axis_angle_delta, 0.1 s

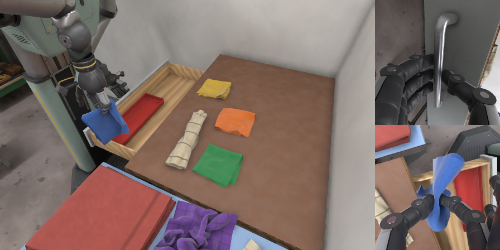R 342 -157 977, 0 -1 -100, -99 17 0, 1, tips 0 -12 145, 23 77 145, 0 7 147, -23 78 145. L 102 198 719, 88 -5 -47, 47 -3 88, 5, tips 0 13 144, 23 -10 146, 0 -10 147, -23 -10 146. Base. Camera 844 -506 1429, -34 63 -70, 89 46 -2

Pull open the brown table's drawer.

right position: 0.0 0.0 0.0; rotation: 0.70 -0.60 -0.39 0.1; gripper: 0.0; thumb: 0.0 1.6 -0.8; index: 0.0 0.0 0.0; middle: 0.0 -2.4 -1.3; ring: 0.0 0.0 0.0
left position: -0.8 -0.2 0.0; rotation: -0.68 0.68 -0.27 0.2; gripper: 0.0; thumb: 0.0 -2.5 -1.4; index: 0.0 1.3 -0.6; middle: 0.0 1.5 -0.7; ring: 0.0 1.4 -0.6
base: 0.0 0.0 0.0
